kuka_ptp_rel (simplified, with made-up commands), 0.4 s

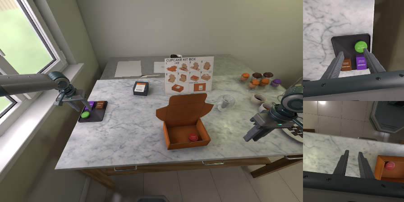R joints 115 86 -123 127 86 -82 38, 406 -475 1062, -1 0 -100, -5 100 0, 30. L joints 102 60 -123 98 84 -59 47, 630 447 1012, 19 2 -98, -13 99 0, 63. Torso joints 849. Base. Camera 136 0 1577, 71 1 -70, 1 -100 0

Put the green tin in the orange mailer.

R: PTP_REL {A1 0.03, A2 0.11, A3 0.02, A4 0.08, A5 -0.03, A6 -0.04, A7 -0.02}
L: PTP_REL {A1 -2.54, A2 -0.26, A3 -0.36, A4 -4.09, A5 0.33, A6 3.13, A7 -3.35}
